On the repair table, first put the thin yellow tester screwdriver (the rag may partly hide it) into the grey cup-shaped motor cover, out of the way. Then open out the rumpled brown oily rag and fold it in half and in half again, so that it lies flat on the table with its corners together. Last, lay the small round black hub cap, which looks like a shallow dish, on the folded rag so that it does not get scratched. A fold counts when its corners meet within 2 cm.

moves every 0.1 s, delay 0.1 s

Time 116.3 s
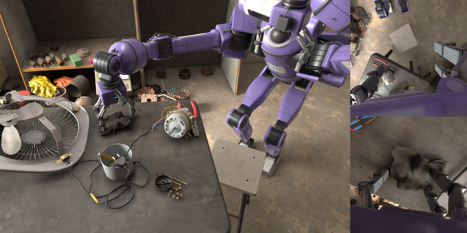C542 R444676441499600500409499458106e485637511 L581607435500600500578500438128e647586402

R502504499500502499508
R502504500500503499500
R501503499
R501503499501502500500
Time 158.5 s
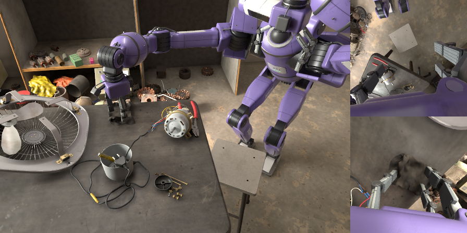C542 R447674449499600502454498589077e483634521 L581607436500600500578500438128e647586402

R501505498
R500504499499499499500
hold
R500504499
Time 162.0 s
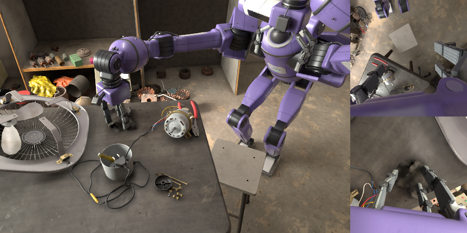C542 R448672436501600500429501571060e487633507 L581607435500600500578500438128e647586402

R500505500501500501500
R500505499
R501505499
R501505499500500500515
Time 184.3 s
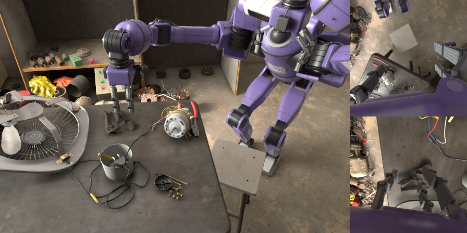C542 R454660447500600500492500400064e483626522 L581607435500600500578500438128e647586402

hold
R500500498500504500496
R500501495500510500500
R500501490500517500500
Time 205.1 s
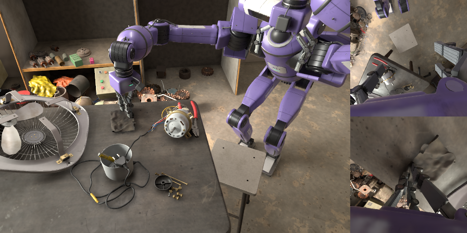C542 R453674453496600496422494438006e482631534 L581607436500600500578500438128e647586402

R498503499504500497500e501497490
R498503499506500494500
R498502499508500491500
R498502499509500490500
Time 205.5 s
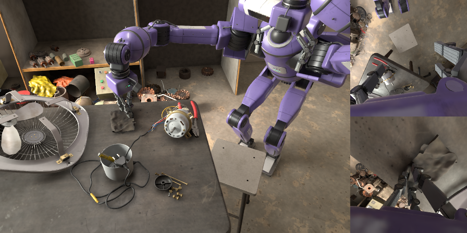C542 R452673453503600502422504437009e482630529 L581607435500600500578500438128e646586402

R498502499509500490500
R499502499507500493500
R499502500504500496506e503496485
R500501501502500498500
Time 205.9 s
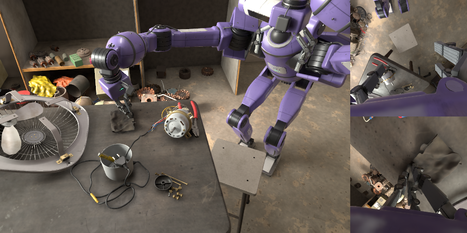C542 R452673453516598512424520439010e484630517 L581607435500600500578500438128e646586402

R501500501
R501499501e501494505
R501498501500500501510e500492505
R501497501498500503500
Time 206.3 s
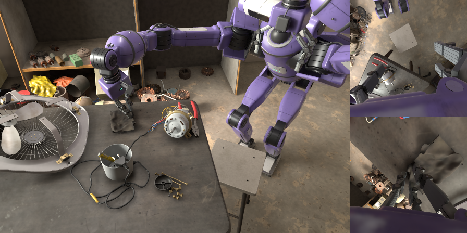C542 R452672453517598513424521439018e484628516 L581607435500600500578500438128e646586402

R501496501497500504500
R500495502496500505500
R501494501496500505500
R501494501497500504500
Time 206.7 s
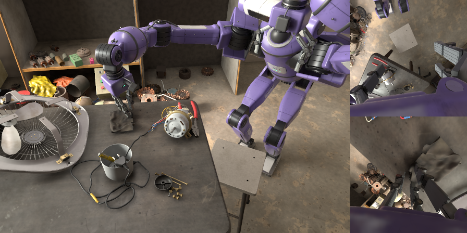C542 R453670454510599509423513438022e483626521 L581607435500600500578500438128e647586402

R501493500497500503500
R501489497497502503500
R501485492496504505540
R501485484496507505540
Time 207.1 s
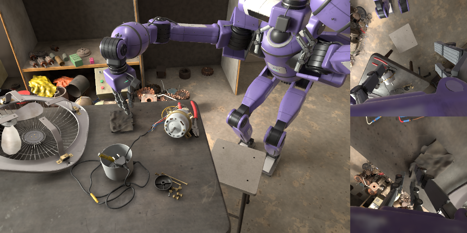C542 R453666453504600504421506439022e483625525 L581607435500600500578500438128e647586402

R502488476497510504540
R502492467499514502540
R502495462500516500540
R502496464500515500535
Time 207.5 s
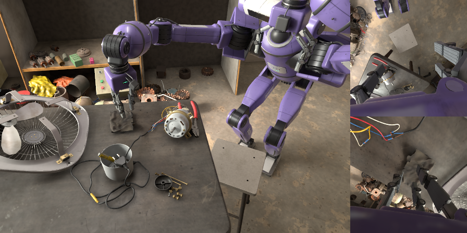C542 R454662441500600500412500453041e484623518 L581607435500600500578500438128e646586402

R502497469500513501500
R501497478500510501500
R500498486499506501500
R499499494
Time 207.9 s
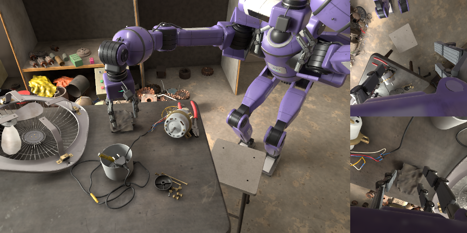C542 R454660429500600501405500470067e490622503 L581607435500600500578500438128e646586402

R500500498500501500500
hold
hold
R500500500
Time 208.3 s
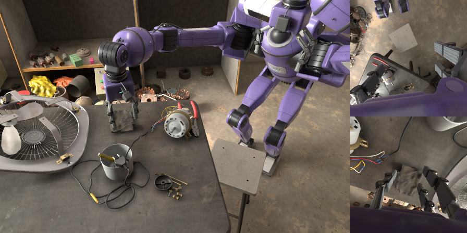C542 R454660428500600500404500471067e491622501 L581607435500600500578500438128e647586402

hold
R500502499500498500481e501497503
R500505498500495500500e500499500
R500508497500493500500e500503499
R500513496500490500500
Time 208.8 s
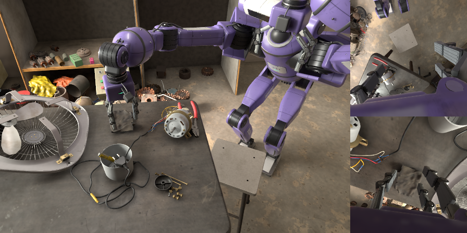C542 R455661428500600500406500467067e491621501 L581607435500600500578500438128e647586402

R499515495500489500500
R498516496500490500500
R497516497500493500500
R497514498
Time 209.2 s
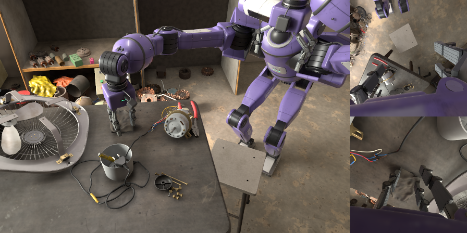C542 R454668426500600500412500453048e491624500 L581607435500600500578500438128e646587402

R497511499
R497510499
R498508499
R499505500
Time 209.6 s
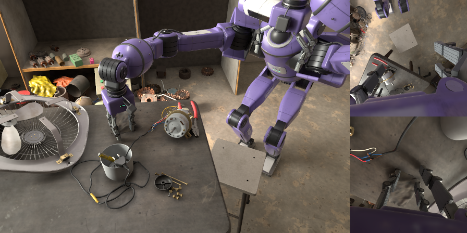C542 R453673425500600500412500452048e491627499 L581607435500600500578500438128e646587402

R499501500
R499497500
R499490501500499500500
R500481503499497500500
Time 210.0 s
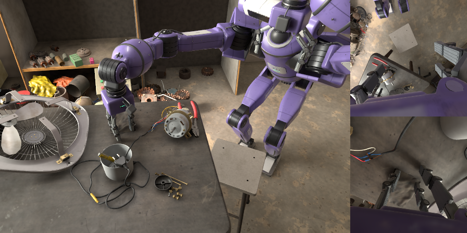C542 R452672425500600500412500452048e491627499 L581607435500600500578500438128e646587402

R501477507500491500509
R501479512500482500500
R501484517500473500500e493491518
R501488523500464500500e491493527
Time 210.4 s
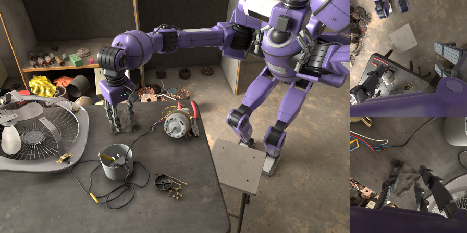C542 R453663429500600500424499435049e490623501 L581607435500600500578500438128e646587402

R502492526500459500519
R502496526500457499500
R503499525501456499500
R504500523501456500500
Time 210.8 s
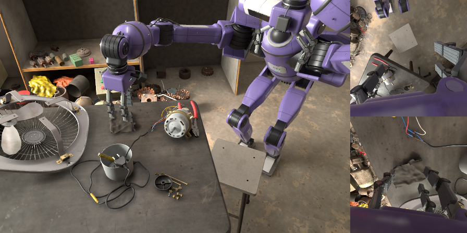C542 R454660440500600499476499403072e486622514 L581607435500600500578500438128e647586402

R504501523500456500515e494499525
R504503523500456499500e496497527
R504504522501458499500e497500523
R504503519501461500500
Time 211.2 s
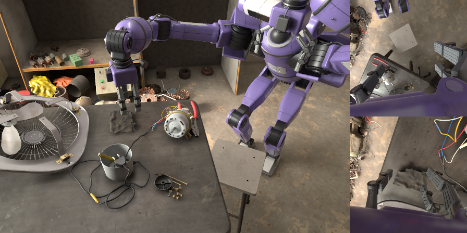C542 R455661450500600499541499409087e483622526 L581607435500600500578500438128e646586402

R503503515500469500500
R501503510500479500500
R501502506500489500500
R501501502501496499500
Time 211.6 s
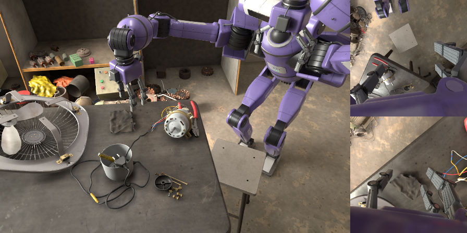C542 R456662456500600499574500433087e482623533 L581607435500600500578500438128e647586402

hold
R499500500500500500500
hold
hold
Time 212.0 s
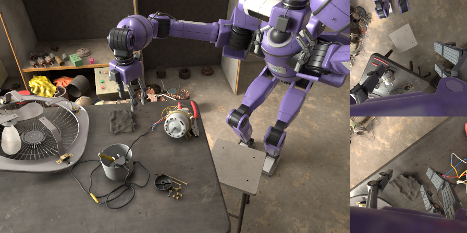C542 R456662456500600500576500434087e482623534 L581607435500600500578500438128e646586402

R499500496500504500469
R496501491500508500500
R492502485500514500500
R489503480500520500500
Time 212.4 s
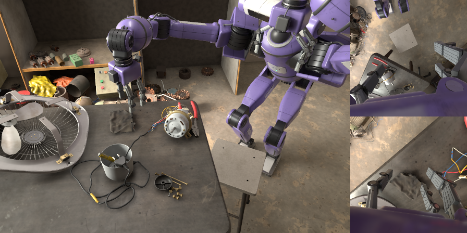C542 R455663454500600500570500428086e482623532 L581607435500600500578500438128e646586402

R488503475500524500500
R487503474500525501500
R489506477500522501500e506499473
R491510483500517501500e505500481
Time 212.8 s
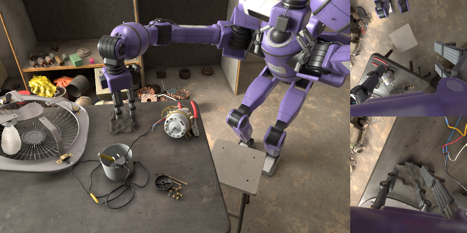C542 R450664444501600500540500409056e484624519 L581607435500600500578500438128e646586402

R494513489499511501500
R497516495
R499516499500501500500
R500514500
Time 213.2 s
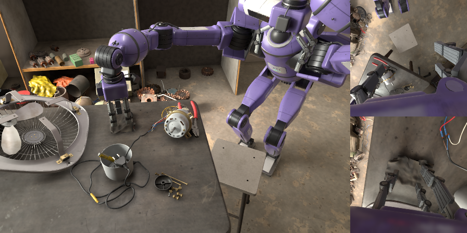C542 R448670440500600500528500404056e485625513 L581607435500600500578500438128e646586402

R500510500
R499507500500500501491
R499505501
R499504501500500500500
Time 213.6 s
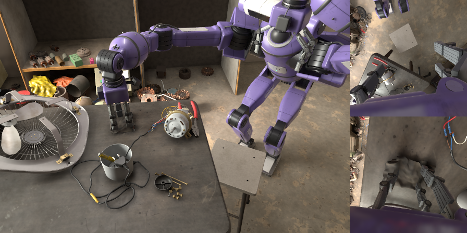C542 R448673440500600500528500404056e485627513 L581607436500600500578500438128e646586402

R499504502
R499504502500500500490
R499504502500500500490
R499504502
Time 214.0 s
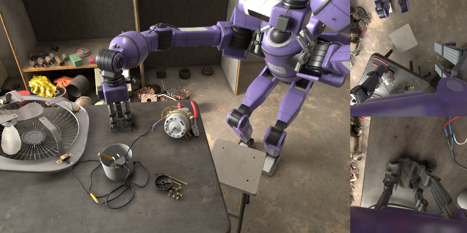C542 R448673440500600499527499404041e485627514 L581607435500600500578500438128e646586402

R499504502
R499504503501500500490
hold
R499504502
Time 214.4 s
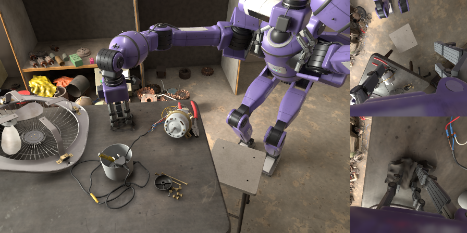C542 R448673441500600500527500404028e485627515 L581607435500600500578500438128e646586402

R498504503500500500500
hold
R498504503
hold
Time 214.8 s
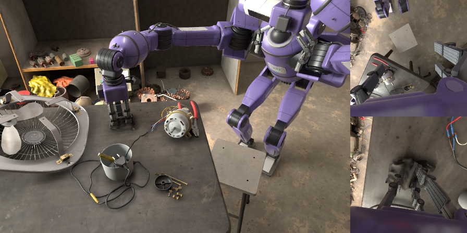C542 R447673441500600499527499404028e484627516 L581607435500600500578500438128e646586402

R499501502
R499498502
R499491501
R500485500500500500540
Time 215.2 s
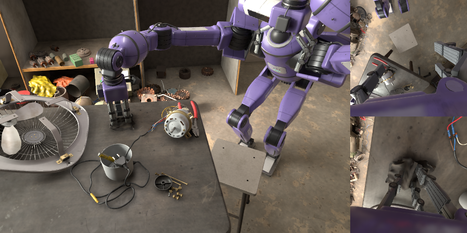C542 R447672442500600500527500404028e484627516 L581607435500600500578500438128e646586402

R501483500500500500540
R500485500500500500540
R499490500500500500540
R500493500500500500540
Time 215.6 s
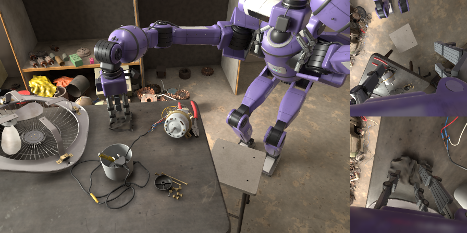C542 R447666442500600499527499404056e485625515 L581607435500600500578500438128e646586402

R500495500500500500540
R500496500500500500540
R500497500500500500540
R500498500500500500529
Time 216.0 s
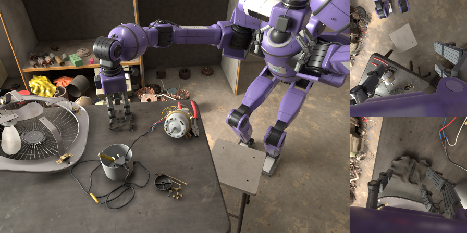C542 R447664442500600499527499404096e485624514 L581607435500600500578500438128e646586402

hold
hold
hold
R500501500500500500460
R500501500500501500460
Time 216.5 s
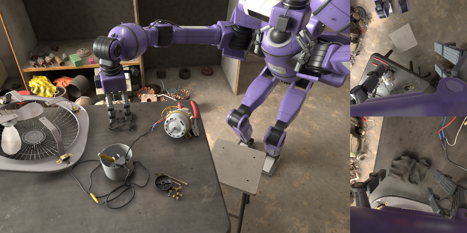C542 R447663442500600499527499404116e485623514 L581607435500600500578500438128e646586402

R500500499500501500460
R500500499500501500500
R500500499500502500500
R500500499500503500460
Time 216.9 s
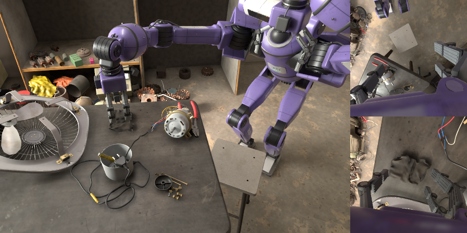C542 R447663442500600499526500403098e485624514 L581607435500600500578500438128e646586402

R500500499500503500460
R501501499500502500471
R501504500500501500500
R500508500500501500500
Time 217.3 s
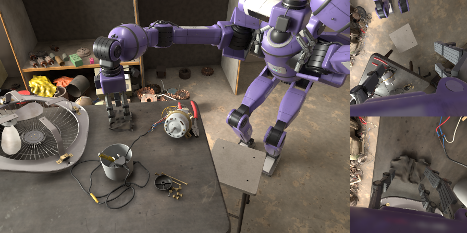C542 R447664441500600500522500402072e486624513 L581607435500600500578500438128e646586402

R499513500e499501503
R500516500500501500500e498503503
R500516500
R500516500
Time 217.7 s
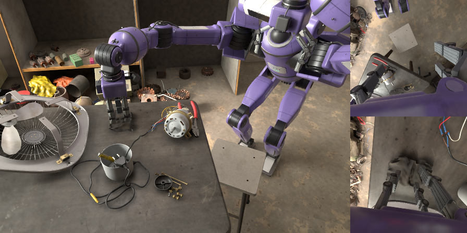C542 R447670441500600500521500402046e485625515 L581607435500600500578500438128e646586402

R500511500
R500507500500500500490
R500505501
hold
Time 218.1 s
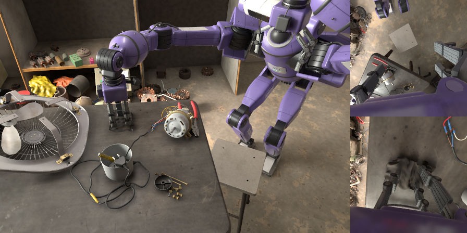C542 R447673441500600499521499402046e485627515 L581607436500600500578500438128e646586402

R499504501
R499504501500500500490
R499505502
hold
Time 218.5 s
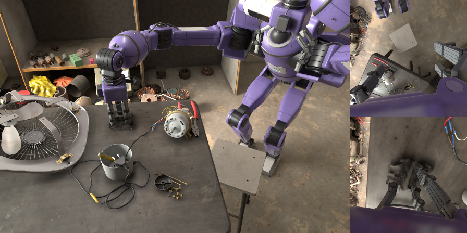C542 R447673442500600499521499402026e484627516 L581607435500600500578500438128e646587402

R500504502501500500497
R499504502501500500490
R499504502
R500504502500500500497
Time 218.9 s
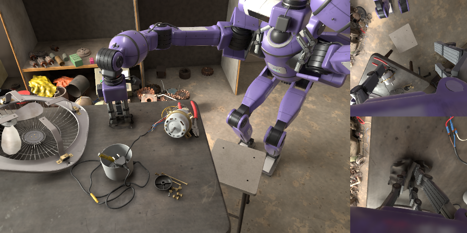C542 R447673442500600500520500402016e484627516 L581607435500600500578500438128e646587402

R500504502
R499504502501500500493
R499504502
R499504502
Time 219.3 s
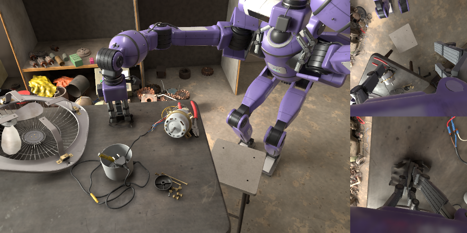C542 R447674443500600500520500402004e484627517 L581607435500600500578500438128e646587402

hold
R499504503
R499504504
hold
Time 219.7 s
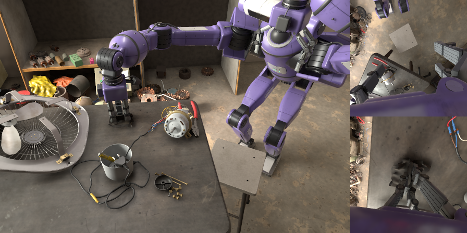C542 R447674443500600499521499402004e484627517 L581607435500600500578500438128e646586402

R499504504
hold
R499504504
hold
